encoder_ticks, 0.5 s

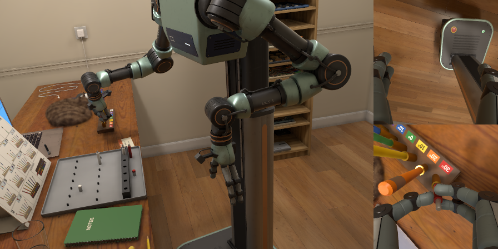R joints -7 37 95 10 -94 -115, 355 -544 830, -11 -46 -88, -49 80 -36, 0, tips 0 -10 128, 12 6 130, -12 8 130. L joints -57 14 141 8 -83 101, 130 260 841, 0 0 -100, 0 -100 0, 126, tips 0 75 145, 12 -74 147, -12 -74 147. Torso joints 788. Base. Camera 514 1046 1429, -31 -86 -40, -92 38 -9
1963,2474,3124,2161,976,736,0,0,-10,128,12,6,130,-12,8,130,1399,2206,3649,2136,1104,3195,126,0,75,145,12,-74,147,-12,-74,147,788,0,0,2048

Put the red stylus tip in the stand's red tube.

1969,2463,3062,2150,1033,723,0,0,-9,127,12,6,129,-12,7,129,1400,2205,3649,2135,1103,3194,126,0,75,145,12,-74,147,-12,-74,147,788,0,0,2048
